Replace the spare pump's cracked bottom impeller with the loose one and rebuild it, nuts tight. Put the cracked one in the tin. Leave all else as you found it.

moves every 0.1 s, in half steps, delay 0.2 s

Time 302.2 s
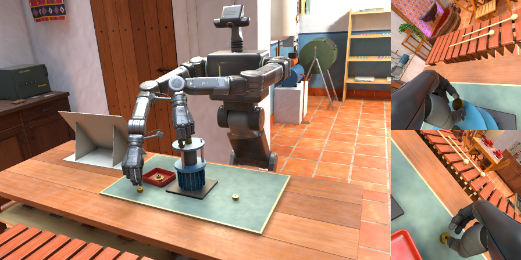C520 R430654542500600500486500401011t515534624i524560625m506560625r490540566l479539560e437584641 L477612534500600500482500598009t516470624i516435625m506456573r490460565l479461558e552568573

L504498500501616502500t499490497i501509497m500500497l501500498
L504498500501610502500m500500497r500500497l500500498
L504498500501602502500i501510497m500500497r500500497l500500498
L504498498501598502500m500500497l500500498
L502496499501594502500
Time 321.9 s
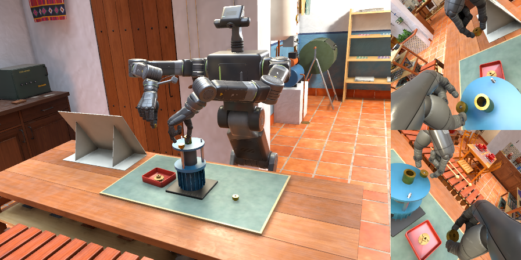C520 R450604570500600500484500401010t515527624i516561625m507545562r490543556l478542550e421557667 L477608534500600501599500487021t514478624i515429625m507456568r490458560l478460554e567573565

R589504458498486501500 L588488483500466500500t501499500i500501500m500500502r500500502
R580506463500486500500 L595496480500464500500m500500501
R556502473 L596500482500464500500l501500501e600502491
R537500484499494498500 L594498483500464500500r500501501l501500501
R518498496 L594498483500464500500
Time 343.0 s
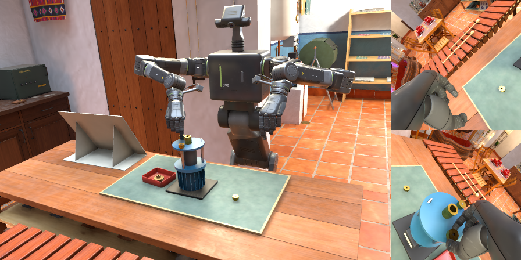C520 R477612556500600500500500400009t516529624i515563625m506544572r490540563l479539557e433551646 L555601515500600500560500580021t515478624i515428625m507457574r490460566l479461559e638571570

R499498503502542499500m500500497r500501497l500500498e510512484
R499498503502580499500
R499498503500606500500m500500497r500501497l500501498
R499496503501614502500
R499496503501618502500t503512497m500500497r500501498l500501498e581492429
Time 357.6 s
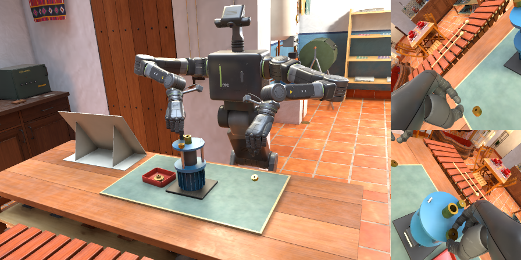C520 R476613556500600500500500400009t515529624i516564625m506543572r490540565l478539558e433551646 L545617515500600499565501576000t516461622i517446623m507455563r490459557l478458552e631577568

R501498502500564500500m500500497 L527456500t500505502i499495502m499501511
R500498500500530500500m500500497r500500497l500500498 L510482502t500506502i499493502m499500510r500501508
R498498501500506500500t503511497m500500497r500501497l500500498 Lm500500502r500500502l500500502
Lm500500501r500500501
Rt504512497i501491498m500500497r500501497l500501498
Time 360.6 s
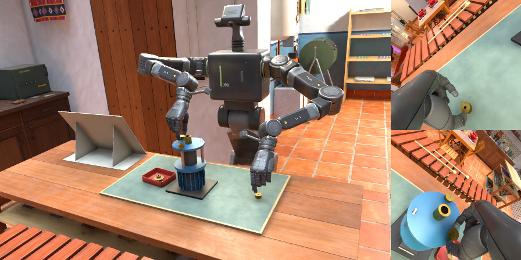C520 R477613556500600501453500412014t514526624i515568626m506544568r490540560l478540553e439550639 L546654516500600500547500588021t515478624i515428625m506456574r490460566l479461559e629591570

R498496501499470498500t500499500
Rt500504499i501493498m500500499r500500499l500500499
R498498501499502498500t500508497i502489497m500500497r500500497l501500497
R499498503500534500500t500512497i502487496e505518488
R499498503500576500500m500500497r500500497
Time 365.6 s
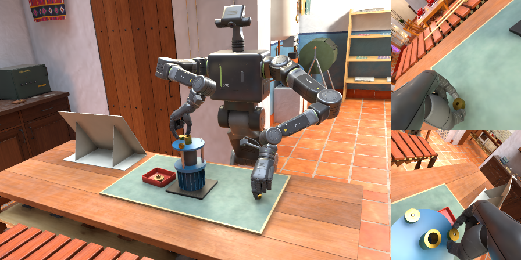C520 R477613555500600500400500499013t514527624i515566625m506544564r490540557l478541552e462554621 L547662516500600500547500588010t515470624i515435625m506456568r490460561l479460555e628594571

R500500504499384498500t501499500i500501500m500500506r500501505 Lt500495499i501506499r500498499
R499496503499384498500i500501500m500500506r500500505l501498505
R499496503499388498500t501505500i500495500m500500507r500500507l501498506e433510562
R499498503499394498500
R498496501497408499500e461506544
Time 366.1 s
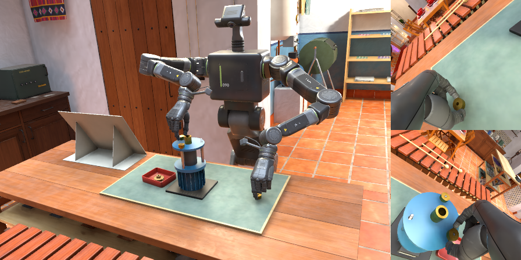C520 R477613556500600501450501414016t514525624i515569626m506543570r490541562l478540556e441550637 L547662516500600500547500588010t515471624i516435625m506456566r490458559l479460553e628594571

R498498501497444499500t500504500i500499500
Rt500499500i500498499
Rt500504499i501494499m500500499r500500499l500500499
Rt500508498i501489497m500500497r500500497l501500498
R498498501t501512497i502488497l501500497
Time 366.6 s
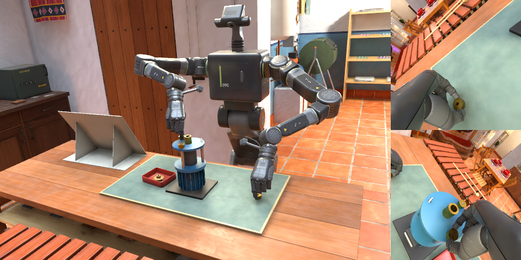C520 R477613556500600500500500400010t515528624i515565625m506543574r490541566l479539560e433551646 L547662516500600500547500588010t515471624i516435625m506456566r490458559l479460553e628594571

Rm500500497r500500497
R499498503500510500500t501515496i502487496m500500497r500500497l501500497
R499498503500546500500t501518494i502483494m500500497e512508483
R499498503500584500500t502519494m500500497r500500497l500500498
R499498503500606500500i503482494m500500497r500500497l500500498
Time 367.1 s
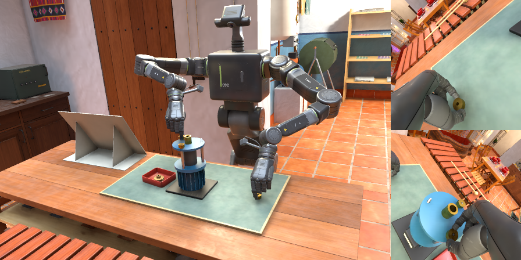C520 R477613556500600500497500400008t515529624i516562625m507543570r490540562l479539556e433551645 L547662516500600500547500588010t515471624i516435625m506456566r490458559l479460553e628594571

R499498503500614500500m500500497l500500498
R497498504500618500500t507518495m500500497r499501497l500501498e578494432
R497498504501616502500t510518495m500500497e586492435
R500498504500480500500
Rt514519494i501484494m500501498r500501499l500501499
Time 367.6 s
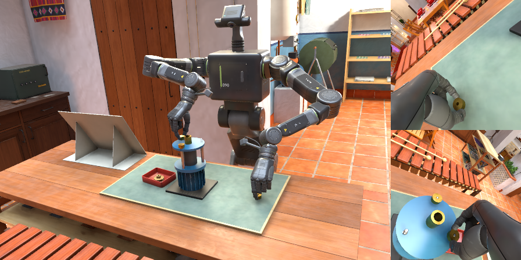C520 R477613555501600500416501446007t508530624i517561625m507543565r490541558l479539552e446552632 L547662516500600500547500588010t515471624i516435625m506456566r490458559l479460553e628594571

Rt516519494
R501498502t509520493m500501499r500501499l500501499
L502498499
R501496502 L503494501
R499484503 L501482502
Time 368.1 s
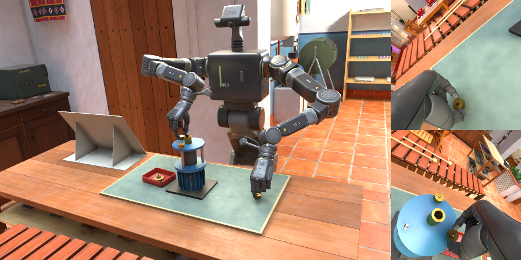C520 R476613556501600500427501431009t513529624i515562625m507544563r490542557l478541551e444551634 L546662516500600500547500588010t515471625i516435625m506456566r490458559l479460553e628594571

R499468503t510519494r500501499l500501500 L497466504
R497446504 L496442504
R489436510t505512497i501490497 L496420506500498500500
R467452523500494500500t496493502i499507502m500499505r500498503l500500502 L486408512500488500500
R437470535500486500500t494486503i498514503m500499504r500498506l501498505 L474398515500478500500t500494499m500500501l500500501
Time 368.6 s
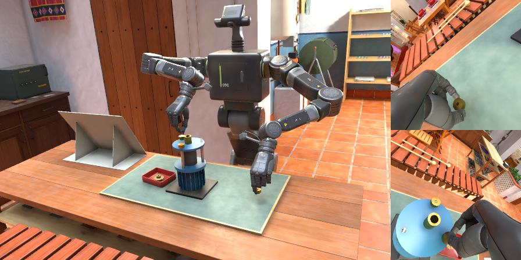C520 R476606556501600500427501431000t521541621i517551622m507545563r490543556l478542551e444549634 L546654516500600500547500588010t515471625i516435625m506456566r490458559l479460553e629592570

R413488545500480500500t495481503i498519503m499499508r500499504l501496505 L461396521500470500500e466472477
R402496550500478500500t498480502i499519502r500500502l501498505 L456394524500466500500t500493498i500507498e453470472
R403500552500478500500t499481501i499519501m500501504r500498503l500500503 L457396526501464497500t501492498i501508498m500499499r500500499l500499499e443468470
R404500554500476500500t500486500i500514500m500500502l500501503 L460400527502464499500t500491497i501509497m500499498r500499498l500499498e435472472
R406498553500476500500t500492500m500500503r500499503l500500502 L458414528500466500500t501490497i502510497m500499497e434472475
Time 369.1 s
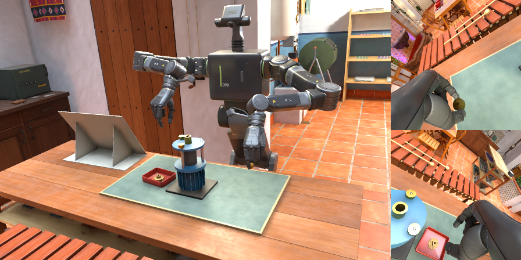C520 R461601564501600500436500423019t515523624i515571626m506543570r490541561l479539556e431547650 L540632520499600499529501596010t515471625i515435625m506456567r490458559l478459554e624585566

R405498551500478500500r500500502 L457434526500470500500t501489497i502511497r500499498l500500498
R405500551500478500500 L461456524501470497500
R405500551501478502500r500501501e475514586 L466470521502468499500t501490498i501509498m500500499
R414500547501480502500r500501501 L468478520500466500500t500494499i500506499
R425498542498482501500r500501501 L469482520500464500500t500496499i500505499m500500501r500501501l501500501e437482493
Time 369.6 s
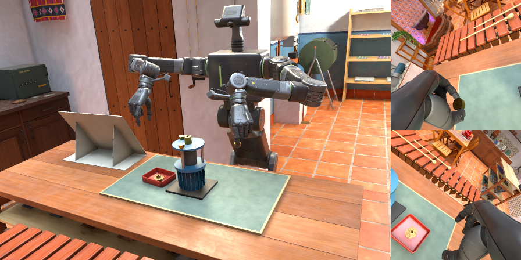C520 R434601579501600500455500411039t515509625i515584626m506543574r490539565l478539559e420552674 L529612527500600500497500600010t515470624i516435625m506455564r490457556l478459551e608579561

R444498532498486501500 L468484520500464500500m500501502r500501502l501500502e435470494
R464498522500492500500 L466488521500464500500m500501503e434466497
R483498511 L464492522500464500500t500495499r499500502l500501502e431470501
R496496502500498500500 L463492520500464500500e433470504
L464494522500464500500e432460507
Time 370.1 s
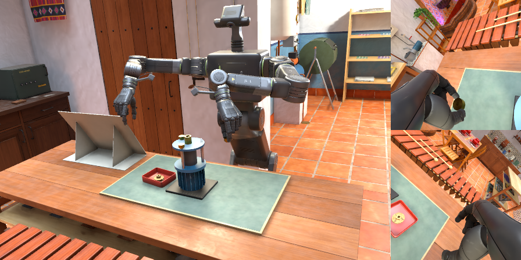C520 R418602588501600500466500406040t515509625i515584626m506543574r490540566l478539559e417555689 L520608533499600500466500594010t515471624i515435625m506456565r490458558l479459553e591574560

L464496522500464500500t500494499e434452510
R504494503 L462492523500464500500t501493498i501507498e429448515
L462494523500464500500t501492498i501508498m500499499r500500499l501499499e430454521
L463494525500464500500t501491498i501509498m500499498r500500498l501499498e432460525
L463494525500464500500t500490497i501510497r500499497e432464529
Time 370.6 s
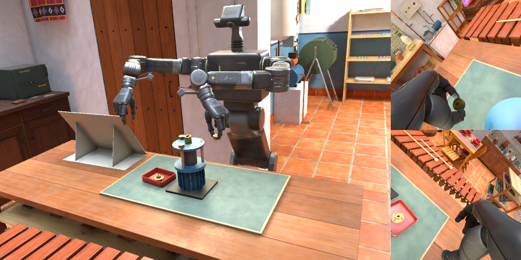C520 R418601588500600500467500406040t515509625i515584626m506543574r490540566l478539559e417555690 L510608538500600500438500578010t515470624i516435625m506456566r490458559l478460554e574563562

L462494523500464500500t500489497i501511497m500500498l500499498e430468535
L464490522500466500500e429472537
L468494520501468502500t501489497e438478537
L473494518501474502500e445486534
L486494512501484502500e466494521
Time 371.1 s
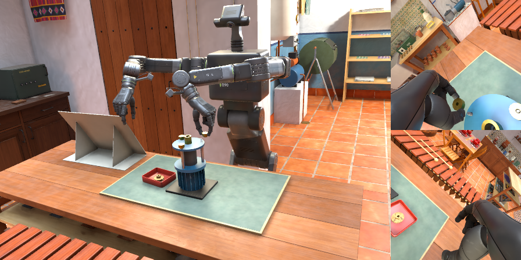C520 R418602588500600500467500406040t515509625i515584626m506543574r490540566l478539559e417555690 L500607544500600500416501555009t515470624i515435625m506456563r490457556l478458551e557554570

Lt501491498i502509498m500499500e488500508
Lt500494499i501506499
L504498500t500496499i501505499m500500502r500501501l501501501
Lm500501503r500501502l501501502
hold
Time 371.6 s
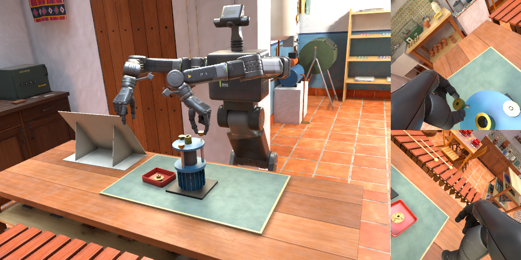C520 R418601588500600500467500406040t515509625i515584626m506543574r490540566l478539559e417555690 L497606546500600500411500546010t515470624i516435626m506455563r490457556l478458551e551552575

Lr500500502
L505500502
hold
hold
hold
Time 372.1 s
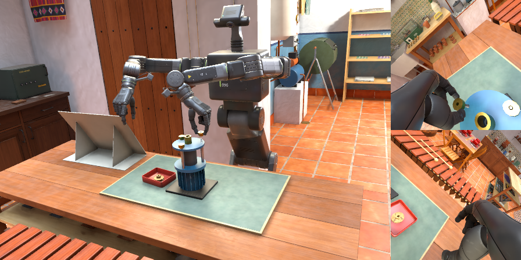C520 R418601588500600500467500406040t515509625i515584626m506543574r490540566l478539559e417555690 L497607546500600500411500546010t515471624i516435626m507456566r490458559l479459553e551552575

hold
L503498501
L502502499
L501506497
L503508496
L503506496
L504508498
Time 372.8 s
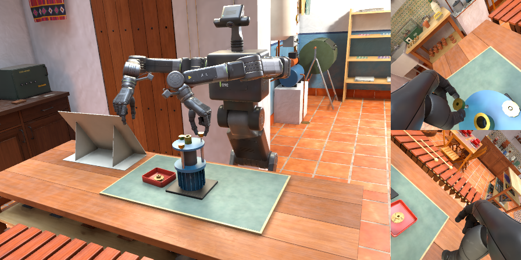C520 R418601588500600500467500406040t515509625i515584626m506543574r490540566l478539559e417555690 L496607546500600500411499546010t515471624i516435626m507456566r490458559l479459553e550553575

L503508501
L504508503
L504508503
L504508503
L503508501
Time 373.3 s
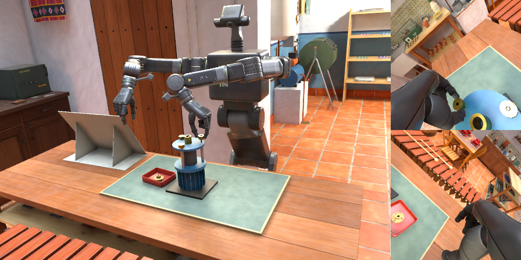C520 R418601588500600500467500406040t515509625i515584626m506543574r490540566l478539559e417555690 L496610545500600500411500546010t515471624i516435626m507456566r490458559l479459553e550555575

L503504501
hold
hold
L503500501500546500500e531500480
L503498501500592500500
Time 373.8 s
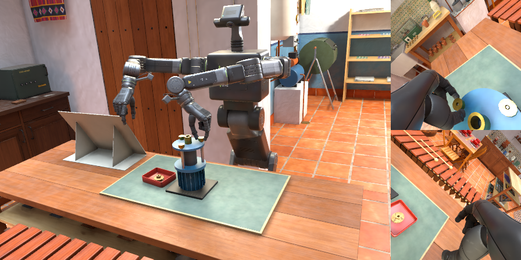C520 R418601588500600500467500406040t515509625i515584626m506543574r490540566l478539559e417555690 L496612545500600500411500546010t515471624i516435625m507456566r490458559l479459553e550556574

L505498502498614501500
L505496502498616501500t500495499i500506498m500500501e590472465
L504498500500618500500t500493498i501507498r500500499
L504498500500618500500t499492498i501508498m500499499r500500498l500500499
L504496500500616500500t499490498i501508498m500499498r500499498e603496478
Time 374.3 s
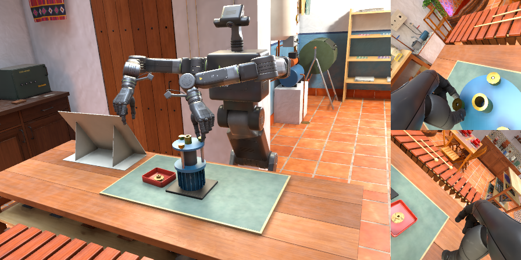C520 R418601588500600500467500406040t515509625i515584626m506543574r490540566l478539559e417555690 L496612545500600500464500593009t516470624i515436625m507456566r490458559l479459553e566552566

L504496500500614500500t499490497i501509497r500499498l500499498
L504496500501610502500t499489497i502510497m500500498
L504498498501602502500t499490497i502510497e572518493
L503496496499574503500t499496499i501505499m500500499
L503496496499536503500t500501500i499500500m500500501r500500501l500501501
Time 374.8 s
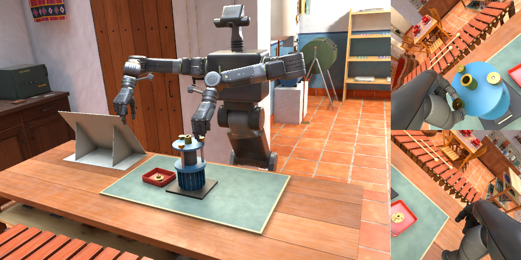C520 R418601588500600500467500406040t515509625i515584626m506543574r490540566l478539559e417555690 L496612546501600500553500585009t516469624i515436625m507455564r490457557l478459552e590552560

L504498498501484502500t500501500i500499500e496518497
R503498501 L502498499503434501500t500502500i500498500
L501498502503400501500t500502500i500498500
L500498500500386500500t500503500i500497500
L500498500497382499500e396492516
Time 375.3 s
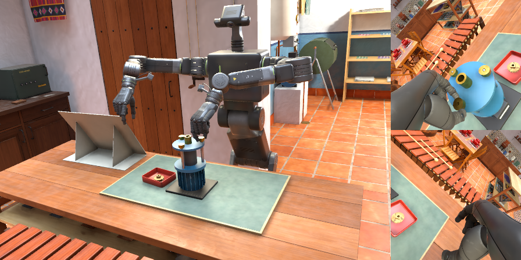C520 R418601588500600500467500406040t515509625i515584626m506543574r490540566l478539559e417555690 L497612545500600500571500570012t516471624i515434625m507455564r490457557l478459552e594555560

L501498502499382498500i500499500m500501503r500501502l500500502e392484524
L503496501500380500500t499501500m500501506l501501504
L503496501499380498500t499501500m500501507r500503504l501501503e391510536
L504502504501380497500t499495500i500504500m500500507r500502507l501501506e395502545
L504498503499382498500t499495500
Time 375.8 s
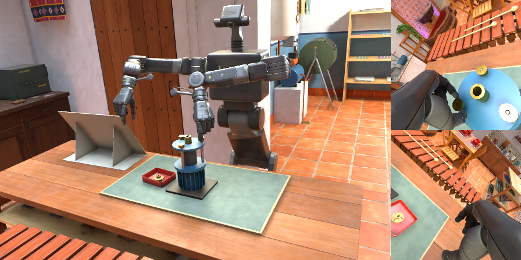C520 R418601588500600500467500406040t515509625i515584626m506543574r490540566l478539559e417555690 L496612545499600500478499598015t516474624i515432625m507456567r490458559l478459554e570553565

L504494503497402499500i500504500
L503498505500446500500t500501500i500505500
L504498503t501497499i500504499
Lt501493498i501509498m500500498r500499498l500500498
L504500503500522500500t501488497i502512496m500500497r500500497
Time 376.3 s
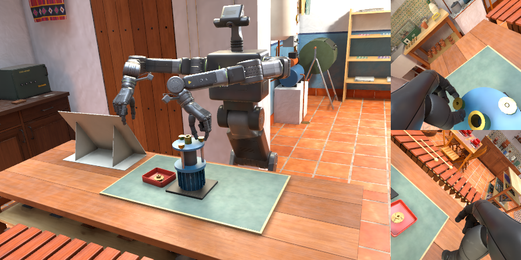C520 R418602588500600500467500406040t515509625i515584626m506543574r490540566l478539559e417555690 L496612545500600499412500547011t515471624i515433626m507456574r490460566l479461560e550557574

L502498504500564500500t500492498i501507498l501500497e539468481
L503498501500600500500t500495499i501506498m500500497r500500497
L504498503500616500500t499495499i500507498m500500497r500500497l501499498
L505498502500618500500t499494499i501509498m500500497l500500498
L504498500500618500500t499492498m500500497r500500497l500500498
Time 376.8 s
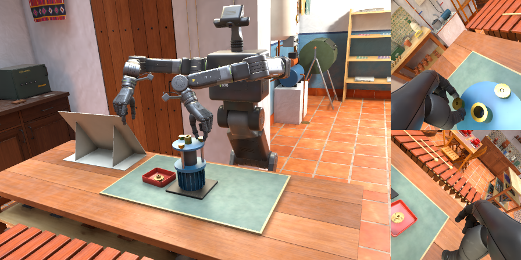C520 R418602588501600500467500406040t515509625i515584626m506543574r490540566l478539559e417555690 L496612545500600500436500576009t516469624i515435625m507456571r490460563l479460557e558552570

L503498501500616500500t499491497i502511497m500500497l500500498
L503498501500616500500t499490497m500500497r500499497l500499498e601504479
L503498501501614502500m500500497l500499498
L503498501501606502500m500500497r500499498l500499498e578514491
L502498499501592502500t499493498i501508498m500500499
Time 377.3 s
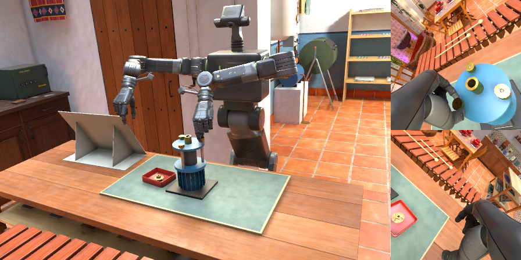C520 R418601588500600500467500406040t515509625i515584626m506543574r490540566l478539559e417555690 L496612546501600500533500594009t516470624i515435625m507456566r490460559l479460554e583550562

L502496499499558503500t500498499i500503499m500500501r500500501l500500501
L502496499499518503500t500501500i500499500
L502498499501462502500t500501500i500498500e486512498
L502498499502418499500t500501500i500498500m500500501
L503498501500392500500t500502500i500497500
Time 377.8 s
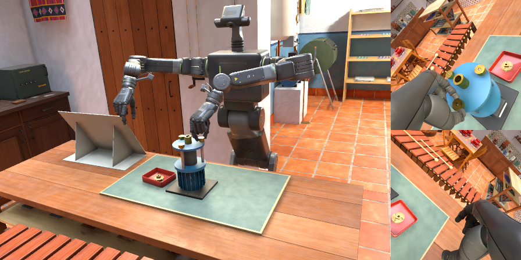C520 R418601588500600500467500406040t515509625i515584626m506543574r490540566l478539559e417555690 L496612546500600499583501556010t516471624i515435625m507456564r490459558l478459553e595553560

L502498499498386501500
L502498499498382501500e395494518
L503498501500380500500t500502500m500500504r500500502l501501502e391490527
L503496501499380498500m499500506r500501504l500501504
L503496501499380498500t500499500i500501500m499500508r500501507l501502506e394510539
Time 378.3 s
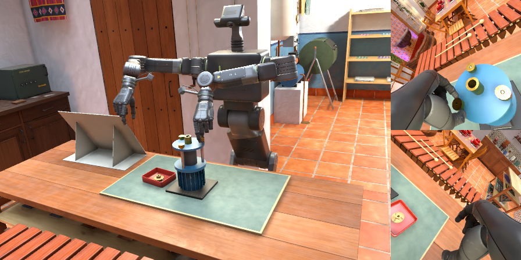C520 R418601588500600500467500406040t515509625i515584626m506543574r490540566l478539559e417555690 L496612546499600500511500599014t516473624i515431625m507456565r490459559l478459553e578553562

L503498501499382498500t500496500i500504500e398508546
L504498500500384500500
L504498503500420500500i500504500
L504498504502466499500t499497500i499499500
hold
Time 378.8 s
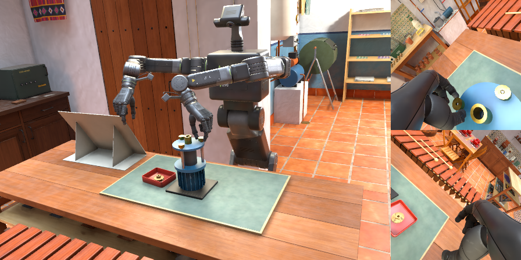C520 R418601588500600500467500406040t515509625i515584626m506543574r490540566l478539559e417555690 L496612545499600500419500559011t516471624i515433625m506456574r491460566l479461560e553555572

Lt500497501
Lt500498499i501506499
Lt500494498i501510498m500500497r500499498l500500498
Lt501491497i502513497r500500497
L504498498m500500497l501500497
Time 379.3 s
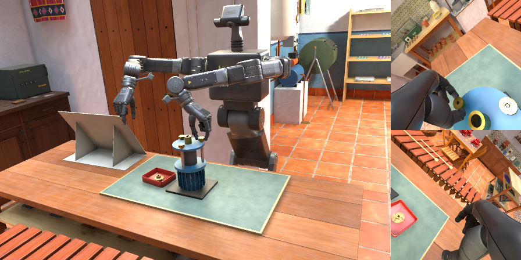C520 R418601588500600500467500406040t515509625i515584626m506543574r490540566l478539559e417555690 L496612546500600500411499547010t516469625i515433625m506456574r491460566l479461560e550556574

Lt501490497m500500497r500500497
Lm500500497r500500497l501499497
Lm500500497
Lm500500497r499500497l500500498
Lm500500497l500500498
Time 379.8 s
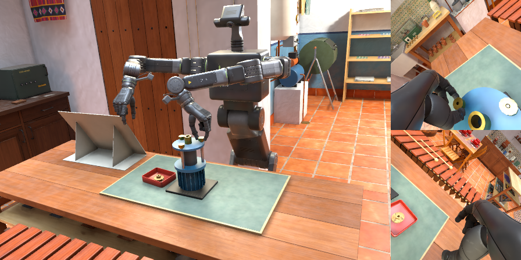C520 R418601588500600500467500406040t515509625i515584626m506543574r490540566l478539559e417555690 L496612546500600500412500547008t516469624i515435625m506456569r491460562l480461556e550557574

L504496498498516501500m500500497r500499497l500500498
L502496499498558501500e542468481
L504496498498598501500m500499497r500499498l500499498e565450470
L504498500500616500500
L504498500500618500500
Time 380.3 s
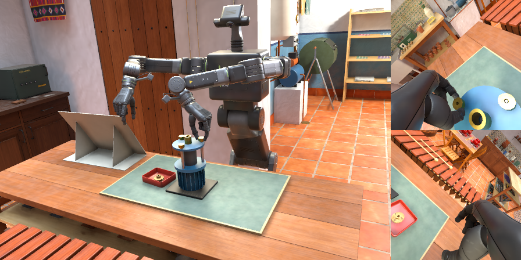C520 R418602588500600500467500406040t515509625i515584626m506543574r490540566l478539559e417555689 L496612545500600500420500560008t515469624i515435625m506456565r491459558l479461553e553554572

L502496499500618500500r499499499l500499499
L502496499500618500500
L502496499500620500500
L503498501501618502500t502490497r500498499l500499500e601508484
L503496501499610503500
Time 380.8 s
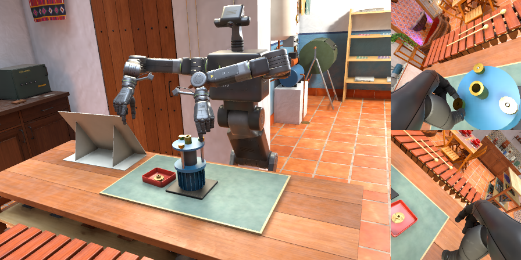C520 R418601588500600500467500406040t515509625i515584626m506543574r490540566l478539559e417555689 L496612545500600500499500600009t515470624i515436625m506455563r490459556l478459551e577548564

L501496502499600503500t501491498i501507498r500499500
L501496502499564503500t499497499i500503499r500501500
L501496502501522502500t499500500i500499500l500501500
L501498502501470502500t499501500r500501500
L501498502501426502500t499502500i500498500
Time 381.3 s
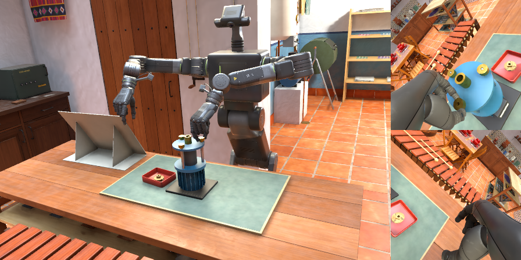C520 R418601588500600500467500406040t515509625i515584626m506543574r490540566l478539559e417555690 L497612545501600500580500559009t516470624i515436625m506455563r490457556l478458551e595552560

L502498504500398500500t500502500i500498500
L503498501500386500500t500502500i500497500
L502498499497382499500
L503498501499382498500t500501500i500499500m500501502r500500502l501500501e392498524
L504498503499380498500t500501500m500501506r500501504
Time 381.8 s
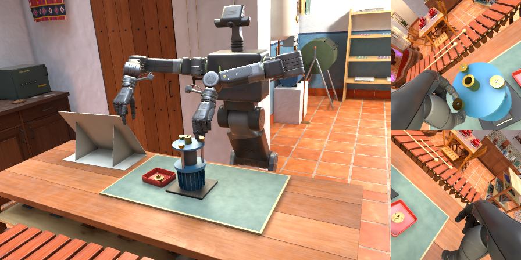C520 R418601588500600500467500406040t515509625i515584626m506543574r490540566l478539559e417555690 L496612545499600501535499594014t515473624i515433625m506455563r490458556l478459551e584550562

L504496500499380498500t500499500i500499500m500501509r500501508l501502505
L505498502499382498500t500495500i500504500m500500509r500501508l501502508e401524540
L505498502500382500500i500504500m500500506
L504498503499412498500t500496500r500500503
L504500503499456498500t500501500i500504500e462512523
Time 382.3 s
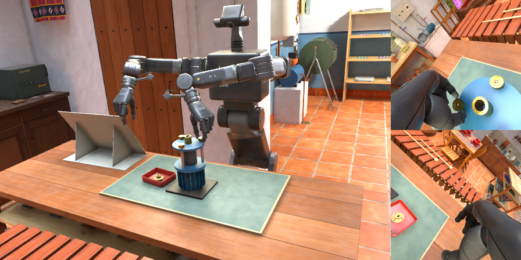C520 R418602588500600500467500406040t515509625i515584626m506543574r490540566l478539559e417555690 L496612545499600500436499577014t515473624i515432625m506457571r490460563l479461556e559553570

Lt501497499i500503499
Lt501493498i501508498m500500498r500500498l500500498
L504498503500530500500t501493498i500505498m500500497r500500497
L503496501500574500500t501495499i500504499m500500497l501500497e548466476
L503496501500606500500m500500497r500500497l501500497
